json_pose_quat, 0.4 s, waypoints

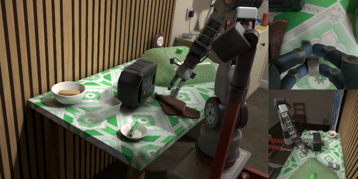R 650 -201 787, 36 9 -93, 24 -97 0, 0, tips 18 -7 146, 18 5 146, -18 15 147, -18 -14 147. Base. Camera 41 1013 1413, 51 -74 -43, -80 -60 8
{"arm": {"position": [0.650, -0.201, 0.787], "rotation": [0.023, -0.975, -0.121, -0.187], "gripper": 0.000, "thumb": [0.018, -0.007, 0.146], "index": [0.018, 0.005, 0.146], "middle": [-0.018, 0.015, 0.147], "ring": [-0.018, -0.014, 0.147]}, "base": [0.000, 0.000, 0.000]}

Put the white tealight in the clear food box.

{"arm": {"position": [0.650, -0.201, 0.791], "thumb": [0.018, -0.006, 0.145], "index": [0.018, 0.004, 0.145], "middle": [-0.018, 0.008, 0.144], "ring": [-0.018, -0.007, 0.145]}}
